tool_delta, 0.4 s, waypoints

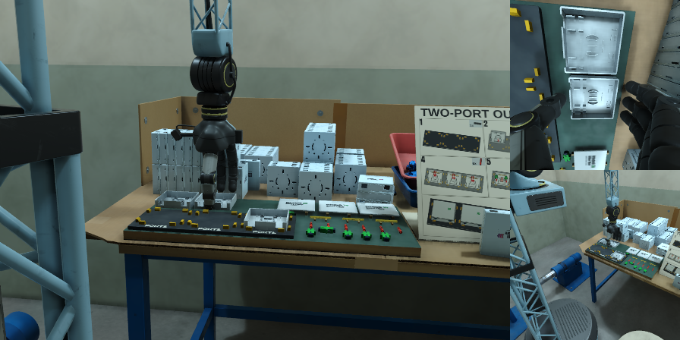R -91 286 1069, 0 100 6, 13 -6 99, 101, tips 0 -64 176, 30 61 179, 0 61 178, -30 61 178. Base. Camera 339, 0 21 98, 100 -1 0

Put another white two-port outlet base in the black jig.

R500500507500500500501t500499500r500500500
